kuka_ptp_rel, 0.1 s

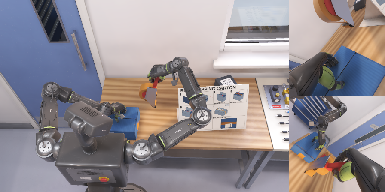R joints 99 60 -79 83 128 -77 -66, 509 -261 1181, 23 14 -96, 3 99 15, 17, tips 15 31 124, 21 63 125, 5 63 125, -13 59 122, -28 60 109. L joints 100 15 -118 114 46 -59 95, 426 -36 941, 0 0 -100, -91 41 -1, 59, tips 14 -9 124, 21 -83 125, 4 -82 125, -13 -85 122, -28 -87 109. Torso joints 468. Base. Camera -494 -340 2331, 61 9 -79, 6 -100 -7

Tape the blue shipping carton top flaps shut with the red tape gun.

R: PTP_REL {A1 0.02, A2 0.07, A3 0.01, A4 0.12, A5 0.00, A6 0.02, A7 0.05}
R: GRIP(1.9)
L: PTP_REL {A1 -0.08, A2 -0.06, A3 0.09, A4 -1.39, A5 0.61, A6 0.84, A7 -1.18}
L: GRIP(58.7)
SET_base({forward -7.6, left 0.4, turn_left 0.01})
